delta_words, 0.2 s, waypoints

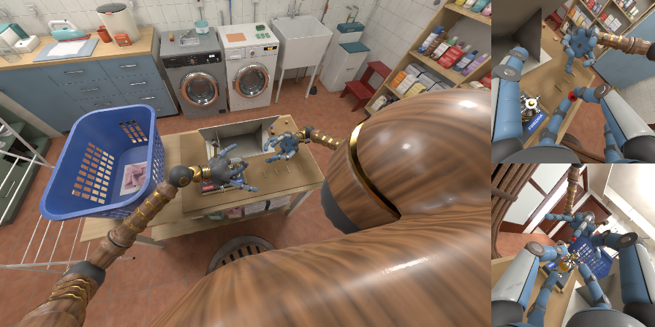R 126 668 473, -81 -12 -58, -58 0 81, 38, tips 0 -29 179, 59 0 179, 0 29 178, -59 0 179. L -9 649 385, 79 44 41, 45 -89 8, 13, tips 0 15 178, 116 0 177, 0 -17 178, -122 0 175. Base. Head -28 58. Camera 1658, 0 85 52, 100 0 0

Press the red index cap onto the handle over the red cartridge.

R right 0 close 1t500500500i500500500m500501500r500500500 L right 32 down 5 away 18 tipaway 2 ccw 6 tipright 11 close 12t500493496i501500500m501511494r500500500 B500500500
